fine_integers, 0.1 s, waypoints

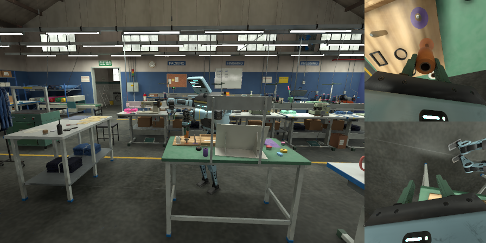R 454 -239 182, 0 0 -100, -97 26 0, 56. L 563 220 119, 0 0 -100, 92 39 0, 42. Base. Camera 1648 1668 627, -57 -80 -21, -81 58 1
45374,-23852,18222,-19117,24919,62,5553,56264,22048,11923,17390,26142,35,4247,0,0,0

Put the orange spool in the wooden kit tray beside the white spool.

45413,-23789,18222,-19105,24941,24,5553,56175,22606,11812,17378,26127,56,3790,-16,23,2
